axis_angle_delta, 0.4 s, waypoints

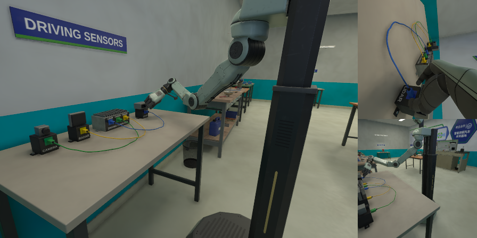R 788 -108 80, 65 12 -75, -18 98 0, 27, tips 20 24 148, 19 88 150, 8 52 89, -13 48 79. Base. Camera -163 783 351, 58 -77 -26, -80 -60 3

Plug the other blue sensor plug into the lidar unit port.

position: -4.7 -1.0 5.9; rotation: 0.53 0.83 0.20 0.1; gripper: 2.8; thumb: 0.0 0.0 0.0; index: 0.0 -0.1 0.0; middle: 0.0 0.0 0.0; ring: 0.0 0.0 0.0
base: 0.0 0.0 0.0
